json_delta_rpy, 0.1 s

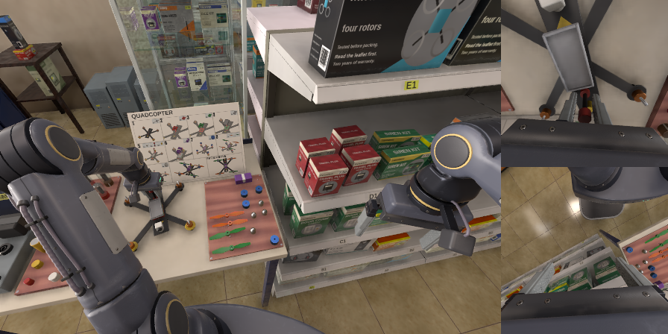R 307 -204 305, 0 0 -100, 0 100 0, 110. L 450 482 43, 17 5 -98, -29 96 0, 27. Base. Camera 51 20 700, 68 16 -72, 23 -97 0

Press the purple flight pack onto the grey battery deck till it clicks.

{"left": {"position": {"x": 0.9, "y": 0.5, "z": 18.7}}}
